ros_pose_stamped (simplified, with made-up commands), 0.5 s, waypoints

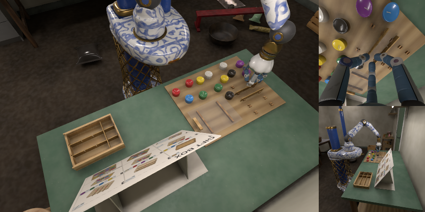R 472 294 865, 0 -2 -100, 100 7 0, 14, tips 0 -15 147, 13 7 146, -13 8 146. Base. Camera 749 -318 1511, -46 25 -85, 47 88 0
pose: {position: {x: 0.4720, y: 0.2937, z: 0.8652}, orientation: {x: 0.681, y: 0.732, z: -0.005, w: 0.008}}
gripper: {position: 0.0141}
thumb: {thumb_x: 0.0000, thumb_y: -0.0149, thumb_z: 0.1469}
index: {index_x: 0.0130, index_y: 0.0074, index_z: 0.1464}
middle: {middle_x: -0.0130, middle_y: 0.0079, middle_z: 0.1464}
base: {forward: 0.0000, left: 0.0000, turn_left: 0.000}

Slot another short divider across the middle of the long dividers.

pose: {position: {x: 0.4746, y: 0.3075, z: 0.8606}, orientation: {x: 0.708, y: 0.706, z: 0.000, w: 0.005}}
gripper: {position: 0.0143}
thumb: {thumb_x: 0.0000, thumb_y: -0.0144, thumb_z: 0.1468}
index: {index_x: 0.0124, index_y: 0.0078, index_z: 0.1468}
middle: {middle_x: -0.0131, middle_y: 0.0079, middle_z: 0.1463}
